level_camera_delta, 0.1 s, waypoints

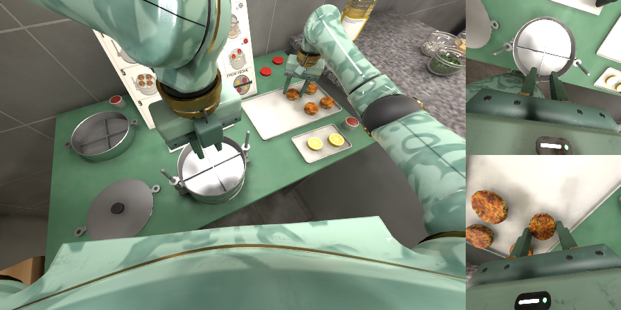R 231 415 487, 0 100 0, -96 0 29, 50. L -47 260 150, 0 100 0, 88 0 47, 27. Base. Camera 436, 0 89 46, 100 0 0

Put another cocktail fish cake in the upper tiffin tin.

R450460480500501500497 L440500520500500500502
